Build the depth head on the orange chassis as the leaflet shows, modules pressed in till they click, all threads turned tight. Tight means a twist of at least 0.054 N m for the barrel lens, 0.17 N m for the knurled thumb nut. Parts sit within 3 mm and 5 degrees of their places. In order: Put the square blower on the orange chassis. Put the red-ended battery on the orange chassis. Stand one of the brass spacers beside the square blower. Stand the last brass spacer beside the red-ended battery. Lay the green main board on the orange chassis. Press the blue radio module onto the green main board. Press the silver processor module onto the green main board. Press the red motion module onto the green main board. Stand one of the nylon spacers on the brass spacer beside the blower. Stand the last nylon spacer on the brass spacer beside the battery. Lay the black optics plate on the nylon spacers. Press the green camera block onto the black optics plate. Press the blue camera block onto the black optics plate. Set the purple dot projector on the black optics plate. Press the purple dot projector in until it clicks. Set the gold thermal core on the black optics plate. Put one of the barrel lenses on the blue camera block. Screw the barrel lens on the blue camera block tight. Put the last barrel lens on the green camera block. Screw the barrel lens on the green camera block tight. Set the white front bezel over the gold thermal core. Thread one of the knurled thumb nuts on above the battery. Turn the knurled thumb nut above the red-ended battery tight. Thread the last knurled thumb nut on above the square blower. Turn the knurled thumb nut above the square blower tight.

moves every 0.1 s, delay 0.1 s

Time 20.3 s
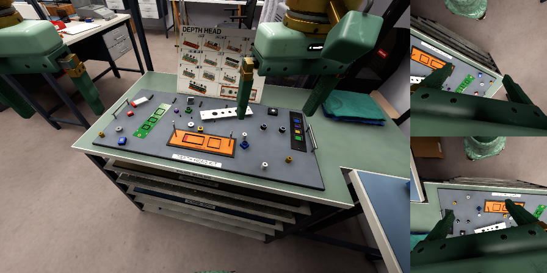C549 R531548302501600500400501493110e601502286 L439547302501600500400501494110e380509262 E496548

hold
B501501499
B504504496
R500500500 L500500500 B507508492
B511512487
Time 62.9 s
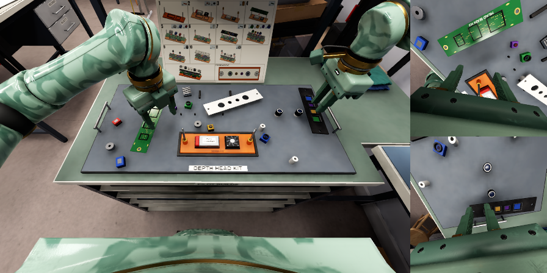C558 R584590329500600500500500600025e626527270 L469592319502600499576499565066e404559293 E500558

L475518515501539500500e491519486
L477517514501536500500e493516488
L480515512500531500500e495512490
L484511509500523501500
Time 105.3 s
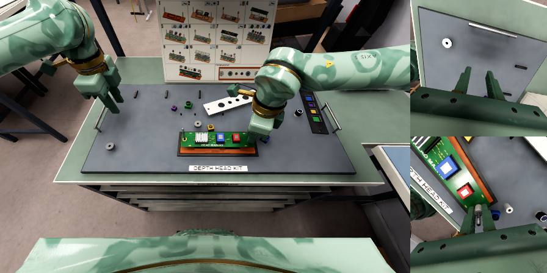C558 R535602309501600500534499594025e604534293 L436590330500600500500500600033e383542281 E500558

hold
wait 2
R501486500 L489498499
R501471500 L477497499
R502461501500501500500 L464497498
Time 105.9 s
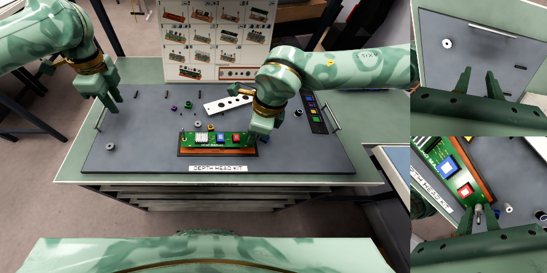C558 R535602309501600500534500594025e604532293 L436590330500600500500500600033e382542280 E500558

R505462505500504500505 L456498498
R515484517500513500500 L457499499
R524510527500520500500 L463501499
R525529527500519500500 L473501500
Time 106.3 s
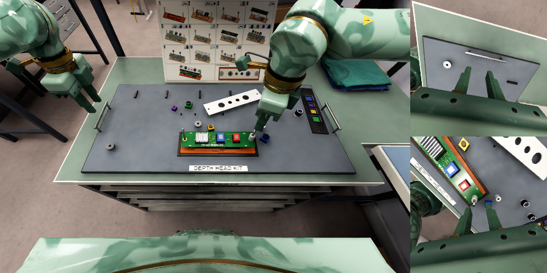C558 R537587311500600501539499592030e607526290 L420589330500600500500500600033e375542271 E500558

R519535521500515500500 L482501500
R512530513500510500500 L491501499
R507521508501506500500 L497500499
R504510504
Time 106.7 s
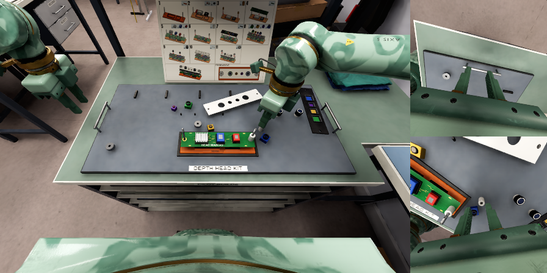C558 R546599321501600500561500579030e610533289 L409589330500600500500500600033e372542267 E500558

hold
hold
hold
R499507499
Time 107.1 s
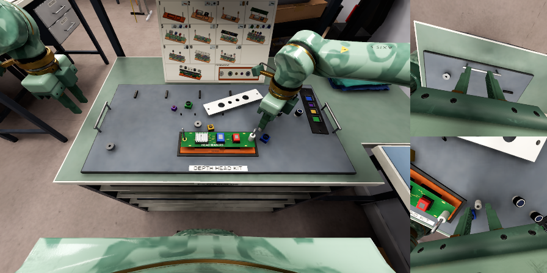C558 R548603323501600500564499577030e610535289 L409589330500600500500500600033e372542267 E500558

R499515499
R499516499
R500512499
R500507499
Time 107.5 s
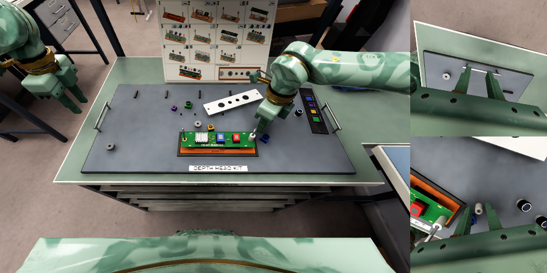C558 R547608323501600500563499577030e609537289 L409590330500600500500500600033e372542267 E500558

hold
hold
R500499500500500500470
hold
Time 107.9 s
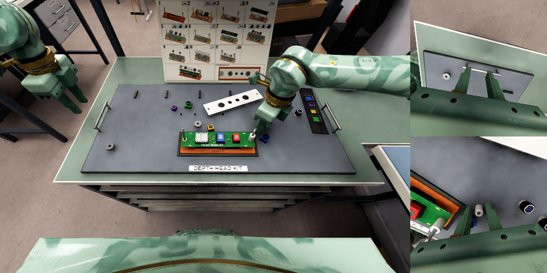C558 R547609323501600500563499577030e609538289 L409589330500600500500500600033e372542267 E500558

hold
R500500499
hold
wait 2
R500486499
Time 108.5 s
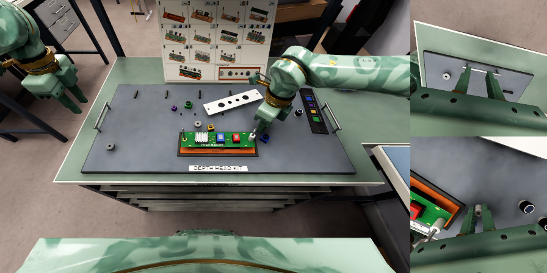C558 R547610323501600500563499577015e609538289 L409589330500600500500500600033e372542267 E500558

R498472499
R485464496
R470462492
R457464490
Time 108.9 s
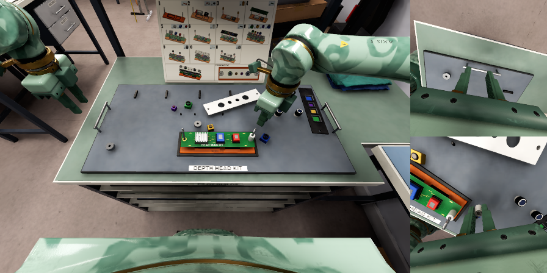C558 R543598322500600501564499577015e608534290 L409589330500600500500500600033e372542267 E500558

R450467489
R447470488
R445474488500501501500
R443483488
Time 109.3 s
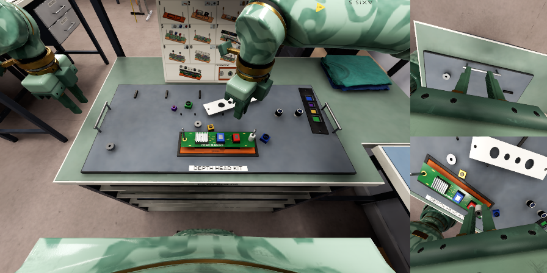C558 R521584317501600501564499577015e593526298 L409590330500600500500500600033e372542267 E500558

R442491487
R444496487
R448498488
R458500491
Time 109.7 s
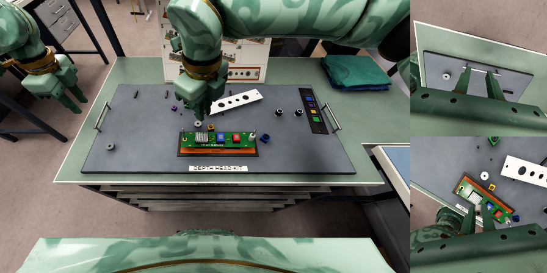C558 R497580312501600501564499576015e571523304 L409590330500600500500500600033e372542267 E500558

R469501494
R484504497
R495507499
R500506500
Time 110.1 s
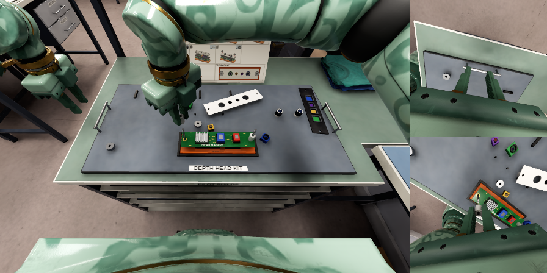C558 R485581310500600501564499576015e558524305 L409590330500600500500500600033e372542267 E500558

hold
hold
hold
R500506499
R500513498
